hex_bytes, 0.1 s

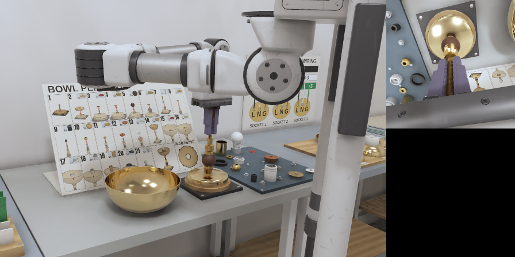R 61 262 1074, 0 100 0, -81 0 -59, 9. Base. Camera 425, 1 23 97, 100 -4 0

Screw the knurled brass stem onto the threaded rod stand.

8008008007FF800A8CFFF800800800
